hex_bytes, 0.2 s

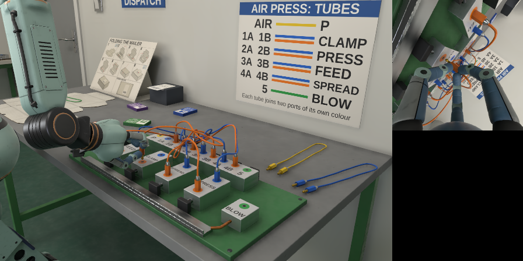R -142 324 784, 51 44 74, 22 -90 39, 10, tips 0 -19 147, 9 4 144, -9 3 144. Base. Camera 406, 0 34 94, 100 0 0

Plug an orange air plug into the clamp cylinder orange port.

8007C1813800800800FFF800800800800800800800800800800800800
